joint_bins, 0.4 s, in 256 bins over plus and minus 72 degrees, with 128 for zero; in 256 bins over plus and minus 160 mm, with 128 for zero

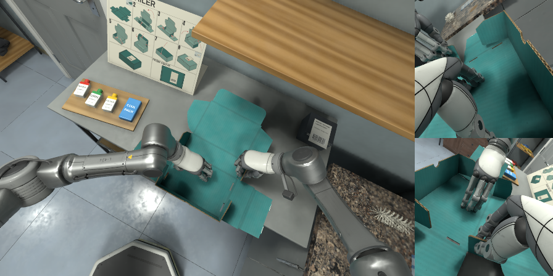R joints 89 59 -126 69 -7 52 81, 669 -279 69, -9 2 -100, 16 99 0, 0, tips 17 42 134, 24 56 134, 6 56 136, -11 57 131. L joints 57 19 -54 89 70 -66 -21, 621 -102 17, 1 -2 -100, -5 100 -2, 104, tips 9 7 133, 25 -113 135, 7 -114 135, -11 -113 132. Torso joints 772. Base. Camera 452 -132 738, 41 2 -91, 31 -94 12

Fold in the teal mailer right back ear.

128 143 133 159 116 93 122 0 128 128 128 128 128 128 128 128 128 128 129 128 128 128 128 128 128 128 128 218 128 128 128 128 128 128 128 129 128 128 128 128 128 128 128 128
